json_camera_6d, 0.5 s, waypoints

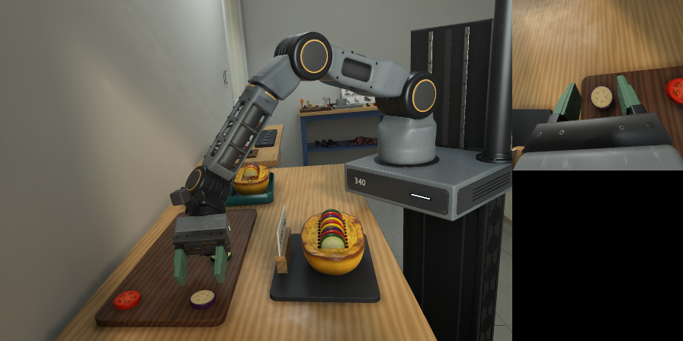R -97 178 651, 1 76 -65, -99 9 9, 58. Base. Camera 1253, -10 -96 -27
{"arm": {"position": [-0.097, 0.178, 0.651], "rotation": [-0.127, -0.642, -0.756, -0.992, 0.090, 0.090], "gripper": 0.058}, "base": [0.000, 0.000, 0.000]}

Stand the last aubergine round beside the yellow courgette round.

{"arm": {"position": [-0.098, 0.188, 0.650], "rotation": [-0.125, -0.651, -0.749, -0.992, 0.087, 0.091], "gripper": 0.058}, "base": [0.000, 0.000, 0.000]}
